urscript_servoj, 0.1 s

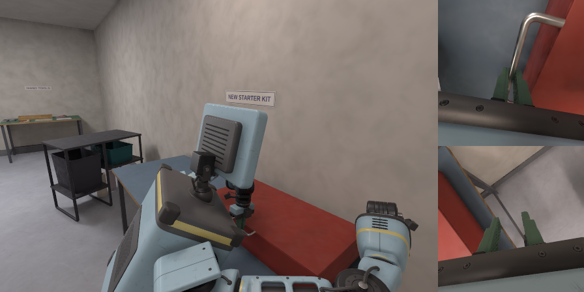R joints 130 32 -86 71 82 -86 -142, 687 -235 1014, 34 0 -94, 1 -100 1, 36. L joints 130 45 -89 137 105 -87 23, 329 147 943, -7 -5 -100, 93 37 -9, 10. Torso joints 365. Base. Camera -3 -650 1561, 27 93 -26, 96 -27 1
servoj([2.2645, 0.5586, -1.5070, 1.2389, 1.4329, -1.4934, -2.4698]) # right
rq_move(171) # right
servoj([2.2703, 0.7837, -1.5491, 2.3843, 1.8335, -1.5248, 0.4100]) # left
rq_move(232) # left
set_torso([0.365])
set_base([0.000, 0.000, 0.0000])

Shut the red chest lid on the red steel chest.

servoj([2.2667, 0.5582, -1.5062, 1.2380, 1.4335, -1.4951, -2.4704]) # right
servoj([2.2561, 0.7766, -1.5623, 2.3844, 1.8279, -1.5230, 0.3990]) # left
rq_move(255) # left
set_base([0.000, 0.000, -0.0001])
